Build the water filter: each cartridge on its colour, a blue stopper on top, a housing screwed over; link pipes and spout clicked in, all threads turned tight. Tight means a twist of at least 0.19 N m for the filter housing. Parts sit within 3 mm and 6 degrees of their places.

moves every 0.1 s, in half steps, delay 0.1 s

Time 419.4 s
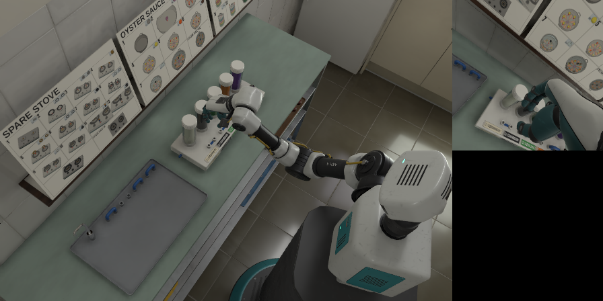C559 R511800457499600500418499557028t515525624i524568625m506568625r490540566l479539559e589803421

R413572501
R414572505
R412574505
R416570504
R421566503500500500500
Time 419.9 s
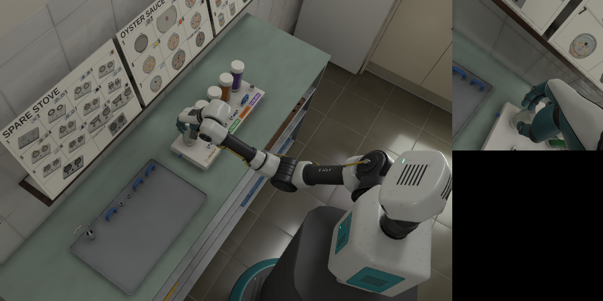C559 R488819457500600500418500557028t515525624i524568625m506568625r490540566l479539559e575800408

R435552501
R457532499
R479514497502498502500
hold
R502498500
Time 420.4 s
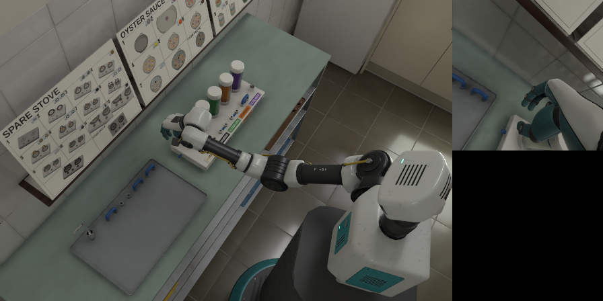C559 R476828457501600500417500556028t515525624i524568625m506568625r490540566l479539559e565793405

hold
hold
hold
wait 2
R502496500
hold
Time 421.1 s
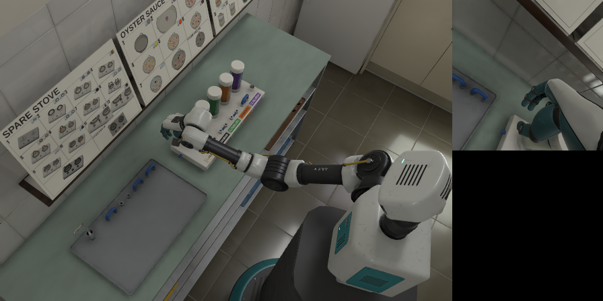C559 R476828458500600501417500556028t515525624i524568625m506568625r490540566l479539559e565793406

hold
hold
R502496498 B501502500
B504508500
B508518500
B513529500
